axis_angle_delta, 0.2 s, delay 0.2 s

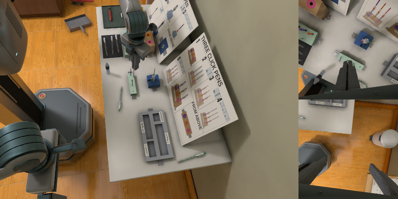R 346 -534 287, 0 0 -100, 0 -100 0, 128. L 594 -59 127, 0 0 -100, 65 -76 0, 2. Camera 528 -656 922, 12 46 -88, 99 -11 8

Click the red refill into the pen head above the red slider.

right position: 0.0 0.0 0.0; rotation: -0.71 -0.70 0.04 0.1
left position: 6.1 0.4 3.5; rotation: -0.03 0.02 1.00 17.4; gripper: 0.0
